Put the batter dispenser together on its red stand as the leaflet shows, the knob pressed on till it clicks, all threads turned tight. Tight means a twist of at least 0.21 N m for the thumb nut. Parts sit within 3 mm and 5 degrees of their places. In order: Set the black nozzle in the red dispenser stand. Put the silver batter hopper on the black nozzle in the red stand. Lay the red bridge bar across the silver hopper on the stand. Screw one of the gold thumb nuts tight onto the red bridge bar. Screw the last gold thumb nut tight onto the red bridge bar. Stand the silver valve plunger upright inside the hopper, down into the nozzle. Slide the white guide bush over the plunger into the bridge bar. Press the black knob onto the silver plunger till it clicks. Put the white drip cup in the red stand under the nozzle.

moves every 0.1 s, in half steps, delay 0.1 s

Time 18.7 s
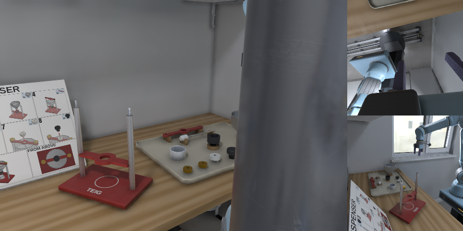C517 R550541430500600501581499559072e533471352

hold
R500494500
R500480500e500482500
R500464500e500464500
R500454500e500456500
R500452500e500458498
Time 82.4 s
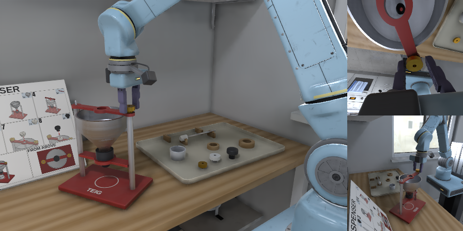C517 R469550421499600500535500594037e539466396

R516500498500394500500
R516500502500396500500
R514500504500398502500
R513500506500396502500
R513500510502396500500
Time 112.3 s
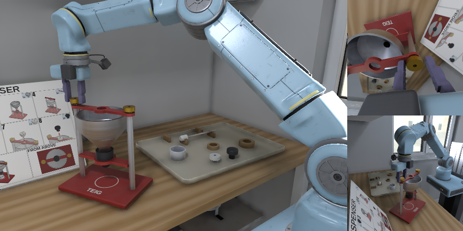C517 R436549441500600501406500533037e513492416

R500500514500404500500e506520529
R496500512500410500500e504528537
R494500511500424500500e498526526
R493500507500450500463
R496500499500484500500
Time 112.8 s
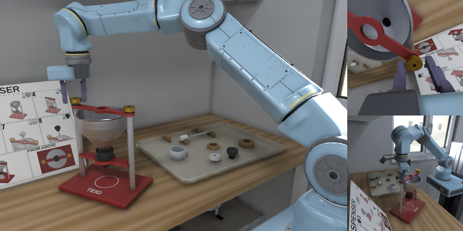C517 R435549444500600501412500453035e514498424

R501500496500518500500
R503502494500548500500
R502502490500570500500e498486484
R502502488500586500500e495476469
R500502488500596500500e493478469
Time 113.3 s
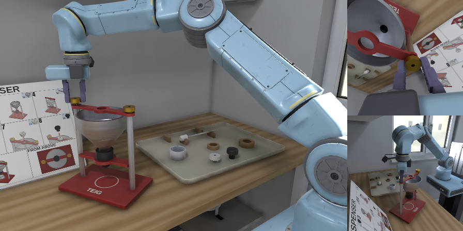C517 R435549442500600501400500499028e514495420

R498502488500598500500
R496502489500598500500
R493502491500598500500
R491502491500600500500
R489502492500600500500
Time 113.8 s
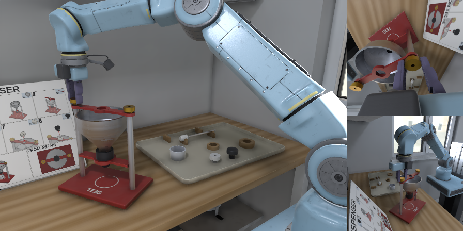C517 R434549440500600501433499574028e512493415

R488502496500602500500
R486502498500604500500
R486502500500606500500
R487502504500604500500
R487502506500606500500e485512494
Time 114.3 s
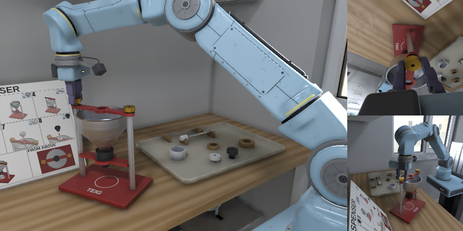C517 R431549439500600500524500597028e508493410

R489502508500608500500
R490502511500606500500
R492502513500608500500
R496502514500606500500
R498502514502606500500
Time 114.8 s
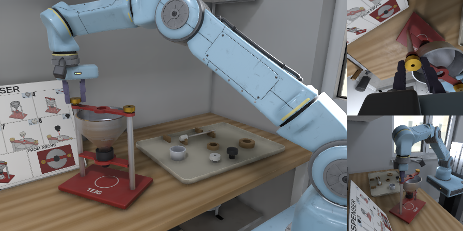C517 R428549441500600500595500531028e503496408

R500502514500608500500
R504502515500608500500
R506502513500606500500
R508502511500604500500
R511502510500602500500
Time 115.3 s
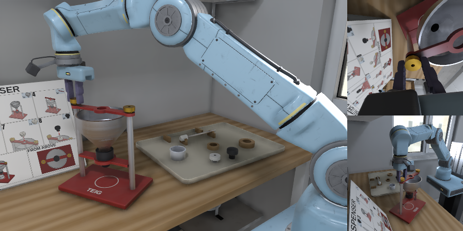C517 R429549444500600500576500435028e501498405

R511502508500604500500e503492492
R513502506500604500500e504490490
R514504504500600500500e502488486
R514504500500602498500e501488482
R512504498500604498500
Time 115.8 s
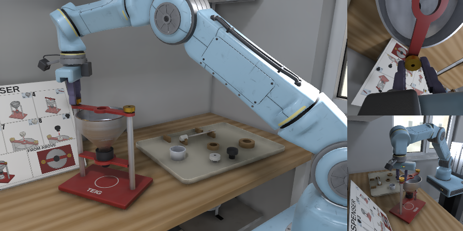C517 R432549446499600500479500402028e501495401

R513504496500598500510
R509504495500580500509
R507502495500560498500
R503498496500530500500
R500498498500508500500
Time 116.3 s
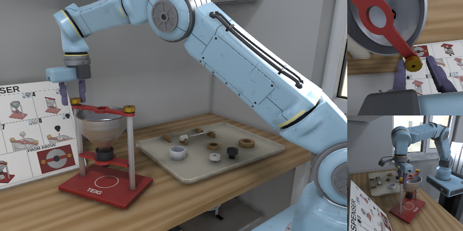C517 R434550445500600500424500435038e500493397

hold
R500500500
hold
hold
R499500506500472500500
R496500510500440500500
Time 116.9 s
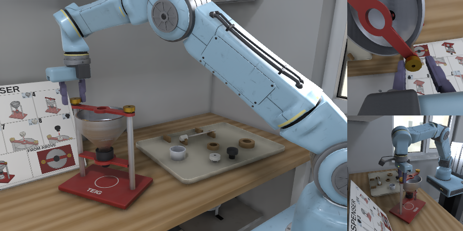C517 R434550445500600500429500429037e501493397

R493500509500418500500
R489500506500406500500
R485500504500398500500
R483502503500396500500
R484502498500396500500
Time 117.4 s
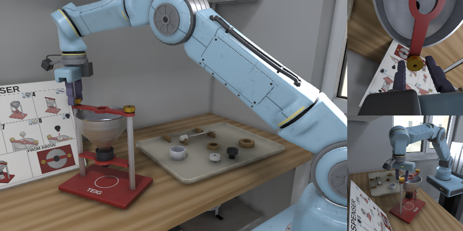C517 R432550446500600501501501400037e501495402

R486500496500398500500
R487498492500396500500
R487502490500394500500
R490502486500394500500
R494500485500392500500
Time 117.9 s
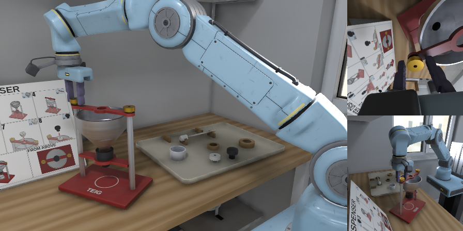C517 R428550444499600501589501455037e500499406

R498498484500394500500
R500500484500394500500e511494510
R502500484500392498500e512494512
R506500487500392498500
R508500485500390500500
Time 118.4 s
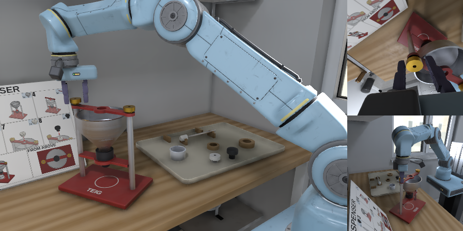C517 R428550441500600500590500543037e502497408

R512500488500392500500
R513500492500392500500
R515500494500392500500
R515500496500392500500
R516498500500394500500
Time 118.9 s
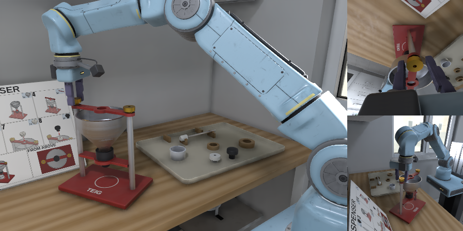C517 R432550438500600501498499600037e508493411

R516498504500398500500
R515500508500398500500
R513500510500396500500
R508500511498398500500e514508524
R508500513500400500500e512510526
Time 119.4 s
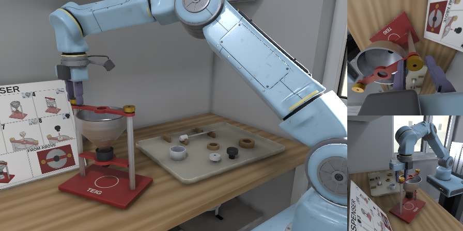C517 R435550440500600501417500555037e513492416

R506502515500402500500
R502500512500404500500
R498500514500406500500e506520529
R496500512498414500500e504530537
R494500511498428500463e498526524
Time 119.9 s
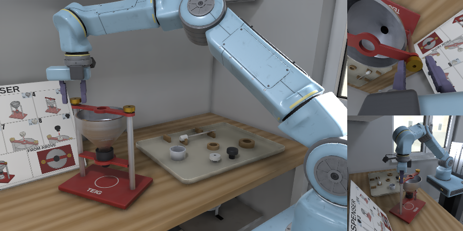C517 R436550443500600500405500469037e515497423

R493500503500458500500
R496500497500490500500
R501500496500524500500
R503500494500552500500
R502500490500574500500e499482480
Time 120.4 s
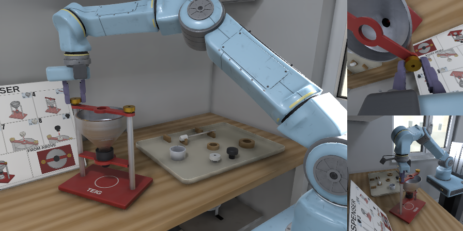C517 R435550443500600500405500470028e514498424

R502500490500590500500e495474467
R500500488500596500500
R498500490500598500500
R496500489500598500500
R493500491500600500500
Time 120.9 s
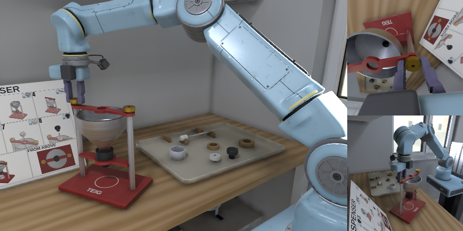C517 R435550440499600500417499555028e513493417

R491500493500602500500
R489502494500602500500
R488502496500602500500
R488502498500602498500
R488502502500606498500
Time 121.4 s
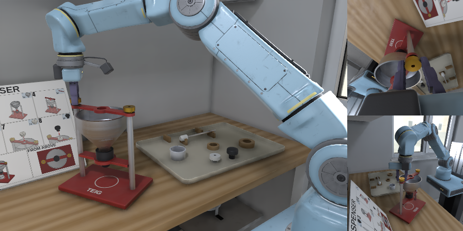C517 R432550439499600500488500599028e510493413

R487502504500608500500
R489502506500606500500e485512492
R491502509500606500500e484514496
R490502511500608500500e485512494
R494502513500608500500
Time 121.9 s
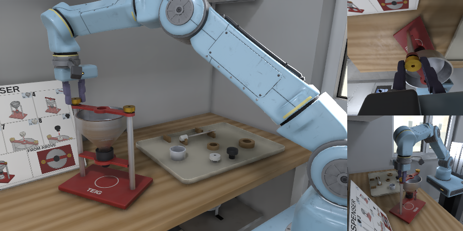C517 R429550440500600500579500562028e505495409

R496502514500606500500
R498502514500606500500
R502502514500608500500
R504502515500606500500
R506502513500606500500
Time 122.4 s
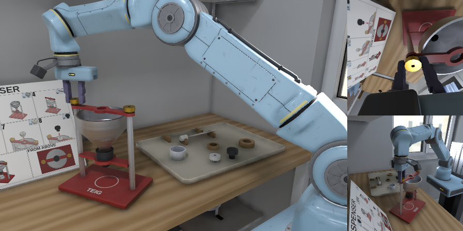C517 R428550443500600500594501466028e502497407

R508502511500606500500
R511502510500606500500
R511502508500604500500
R512502504500602500500
R514502502500602500500e502488488
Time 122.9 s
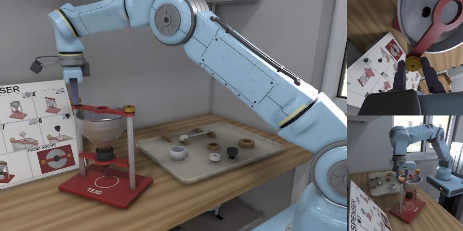C517 R431550445499600500523501403028e501496404

R512502500500602498500e506490487
R512502498500602498500e501490482
R511502496500592500510
R509502495500578500509
R505500495500556500500
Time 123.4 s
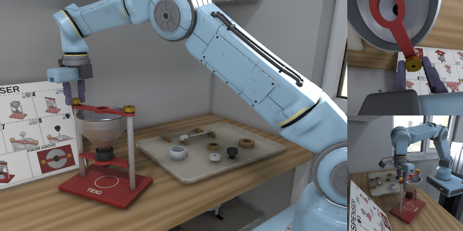C517 R434550445499600500436500423035e501493399

R503498496500526500500
R500500500
hold
hold
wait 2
R499500504500470500500
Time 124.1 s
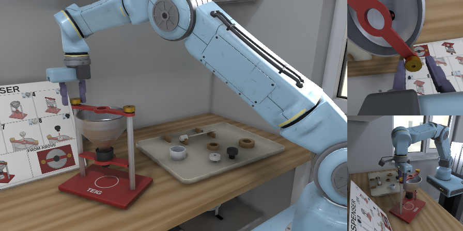C517 R434550445499600500424500436037e501493397

R496500510500440500500
R492500511500420500500
R489500506500404500500
R486500502500398500500
R484500502500398500500
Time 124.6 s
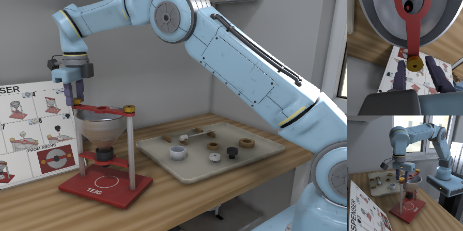C517 R433550446500600500481500402037e501494401

R484500500500398500500
R486500496500398500500
R489500492500398500500
R490502488500394500500
R490500486500392500500
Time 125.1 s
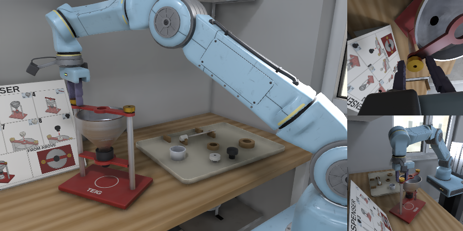C517 R428550445499600500578501438037e500498406

R492500485500394500500
R496500485500394500500
R500500484502392500500
R502498484502390500500
R506500485500394500500e516490515
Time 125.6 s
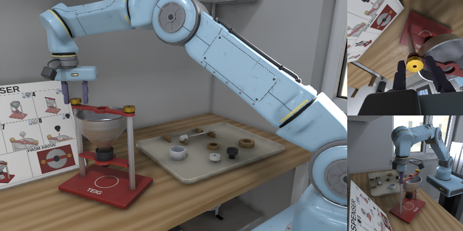C517 R427550441499600501597500525037e502497407

R510500487500394500500
R512500490500394500500
R512498490500392500500
R515500494500392498500
R517500497500392500500
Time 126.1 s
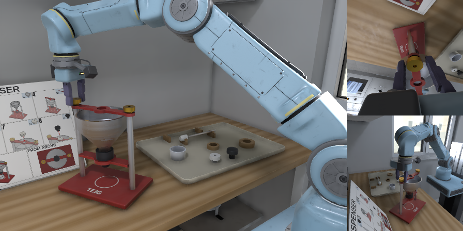C517 R430550438500600500529500596037e507494410

R516500500500396500500
R516500504500396500500
R513500506500398500500
R513500510500398500500
R510500512500398500500
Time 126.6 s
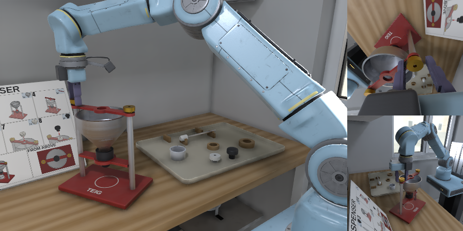C517 R435550439500600501429499570037e512492415

R508500513500400500500e512508526
R504500513500404500500
R502500514500404500500
R500500514498406500500e504522529
R496500512498414500500e502532537
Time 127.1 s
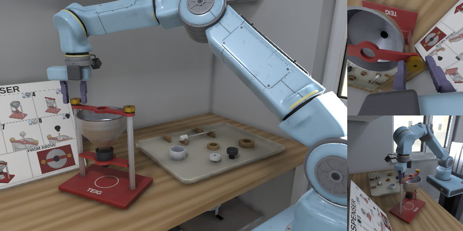C517 R436550442500600501401500484037e515495422

R492500511500428500463e498526524
R493500503500456500500
R496500499500490500500
R501500496500524500500
R503500494500552500500
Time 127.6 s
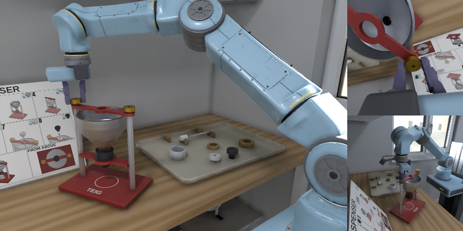C517 R435550444500600500411500455028e514499425

R502502490500574500500e499480478
R502502490500588500500e493474465
R500502490500596500500
R498502490500598500500
R496502489500598500500
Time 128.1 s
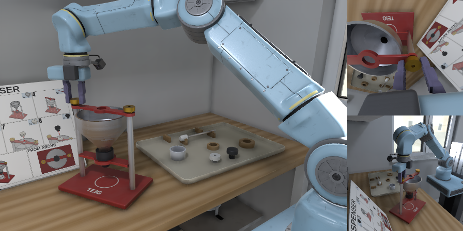C517 R435550441499600500408499539028e513494418

R493502491500600498500
R491502493500602498500
R489502494500602498500
R488502496500600500500
R488502498500604500500
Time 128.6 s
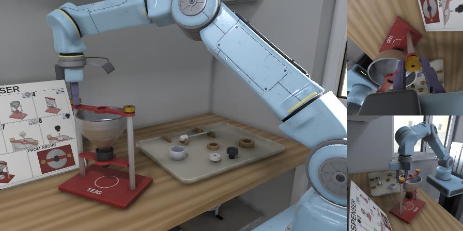C517 R433550439500600500469499595028e510493414

R488502502500606500500
R487502504500608500500e483512491
R489502506500606500500e483512495
R489502508500608500500
R492502511500606500500
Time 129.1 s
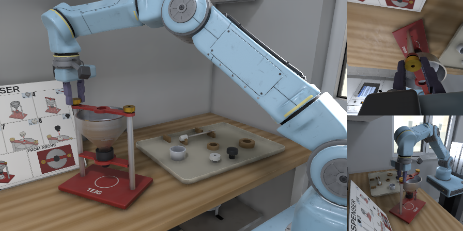C517 R429550440499600501572500569028e505495409

R494502511500604500500
R496502514500608500500
R498502514500608500500
R502502514500608500500
R504502513500606500500
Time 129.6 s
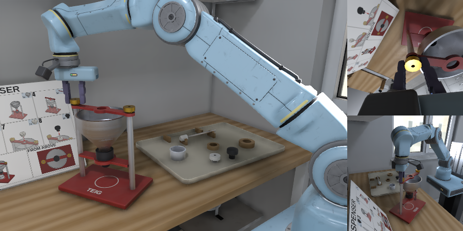C517 R428550443500600501599500486028e502497407

R506502513500608500500
R508502511500604500500
R511502510500604500500
R511502508500602500500e505490495
R512502504500602500500e505490493
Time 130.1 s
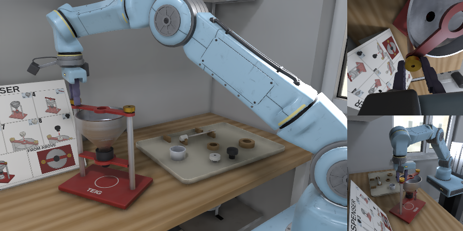C517 R430550445500600501532501405028e501496404

R512502502500602500500
R512502500500600500500
R512502498500600500500
R511502496500596500510
R509502495500580500509
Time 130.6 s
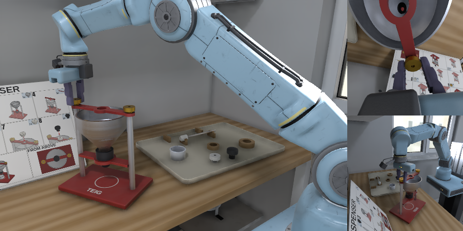C517 R434550445500600500442500418030e501493399

R505500495500556500500
hold
R500500500500504500500
hold
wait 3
R499500506502470500500
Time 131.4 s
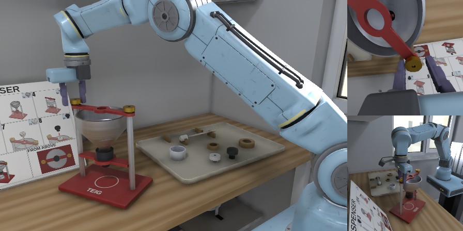C517 R434550444500600500424500436037e501493397

R496500510502440500500
R493500509500418500500
R489500506498404500500
R485500504500400500500
R484500502500398500500
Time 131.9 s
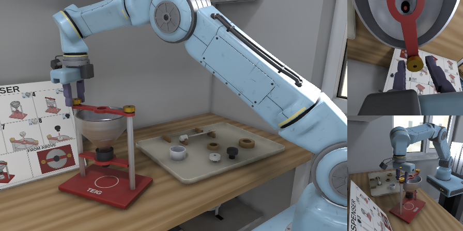C517 R432550446499600500481500402037e501495402

R484500498500398498500
R486500496500400500500
R487500492500396500500
R489502490500396500500
R490502486500394500500
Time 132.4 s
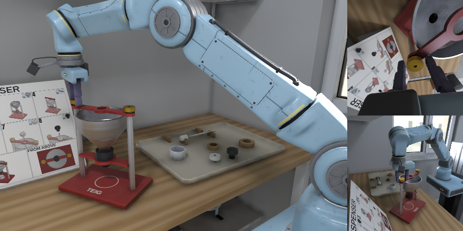C517 R429550446499600501564501423037e500498406

R494500485500392500500
R496500485500392498500e508500511
R500500484500394500500
R502500484500392500500
R506498485500392500500
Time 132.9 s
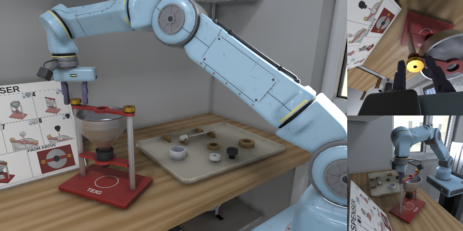C517 R427551442500600500599500514037e502498408

R508500487500394500500
R512500490500394500500
R514498490500394500500
R515500494500394500500
R517500497500392500500
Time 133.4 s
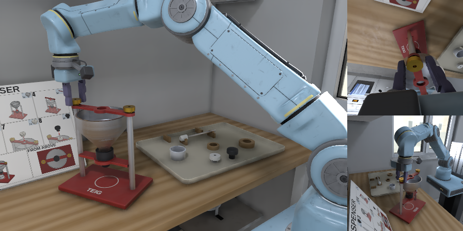C517 R430550438500600500530500595037e507494411

R516500500500394500500
R516500504500396500500
R513500508500398500500e519500523
R513500510500396500500
R510500512500398500500
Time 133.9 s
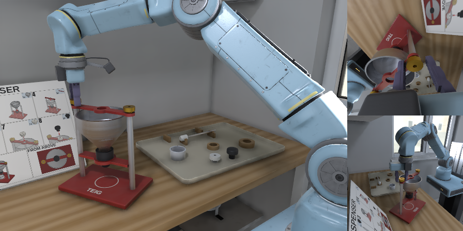C517 R434550439500600501436500577037e513493416

R506500511500400500500
R504500513500404500500
R502500514498402500500e507514523
R500500514500406500500e508526540
R496500514500414500500e505530535
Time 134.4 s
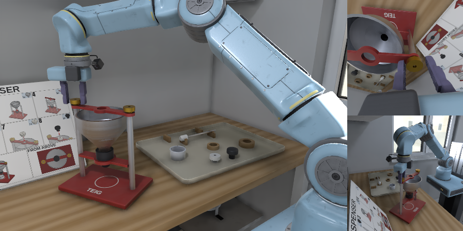C517 R436550442500600501400500493037e515496422

R495500509500426500463e497522518
R493500503500456500500
R496500499500492500500
R500500498500526500500
R503500494500552500500
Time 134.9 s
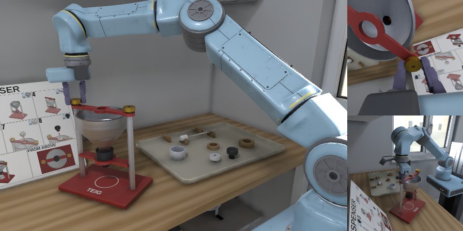C517 R435550444500600501412500452029e514499425

R502500490500574500500e499480480
R502502488500592500500e493468456
R500500488500602500500e489470454
R498500490500602500500
R496500489500598500500
